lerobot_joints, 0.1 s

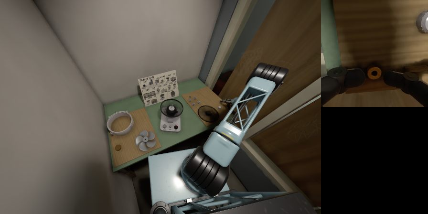R joints 51 62 -6 77 18 40 -78, 560 -641 802, 12 2 -99, 97 20 12, 25, tips 0 -25 158, 30 125 157, 0 23 160, -30 125 157. Torso joints 555. Base. Camera 15 190 1701, 61 -10 -78, -16 -99 0
{"j1.pos": 50.7, "j2.pos": 61.9, "j3.pos": -5.7, "j4.pos": 76.8, "j5.pos": 17.5, "j6.pos": 39.6, "j7.pos": -78.5, "grip.pos": 16, "thumb_x.pos": 0.0, "thumb_y.pos": -25.4, "thumb_z.pos": 158.0, "index_x.pos": 30.3, "index_y.pos": 124.9, "index_z.pos": 156.8, "middle_x.pos": 0.0, "middle_y.pos": 22.9, "middle_z.pos": 160.0, "ring_x.pos": -30.3, "ring_y.pos": 124.7, "ring_z.pos": 157.1, "t1.pos": 555.4, "forward.pos": 0.0, "left.pos": 0.0, "turn_left.pos": 0.0}

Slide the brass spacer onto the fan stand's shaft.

{"j1.pos": 50.7, "j2.pos": 62.3, "j3.pos": -5.6, "j4.pos": 76.8, "j5.pos": 17.5, "j6.pos": 39.2, "j7.pos": -78.5, "grip.pos": 16, "thumb_x.pos": 0.0, "thumb_y.pos": -25.2, "thumb_z.pos": 158.2, "index_x.pos": 30.3, "index_y.pos": 124.7, "index_z.pos": 157.0, "middle_x.pos": 0.0, "middle_y.pos": 22.6, "middle_z.pos": 160.0, "ring_x.pos": -30.3, "ring_y.pos": 124.7, "ring_z.pos": 157.8, "t1.pos": 555.5, "forward.pos": 0.2, "left.pos": 0.0, "turn_left.pos": 0.0}
